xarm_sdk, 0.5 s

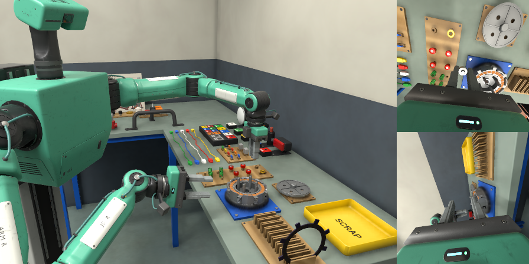R 535 5 147, 85 50 -16, -14 -8 -99, 40. L 642 329 128, 0 0 -100, 52 -86 0, 21. Base. Camera 714 -750 585, -25 91 -33, 97 26 0
right.set_servo_cartesian([534.5, 5.3, 147.1, -99.4, -0.1, -59.4])
right.set_gripper_position(313)
left.set_servo_cartesian([642.0, 329.2, 128.2, -179.8, 0.0, 31.0])
left.set_gripper_position(161)
base.move(0.0, 0.0, 0.0)

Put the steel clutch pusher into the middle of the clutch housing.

right.set_servo_cartesian([534.7, 4.5, 147.5, -99.3, -0.1, -59.4])
left.set_servo_cartesian([636.8, 211.5, 129.1, -180.1, 0.1, 31.0])
left.set_gripper_position(114)
base.move(-0.1, -0.1, 0.0)
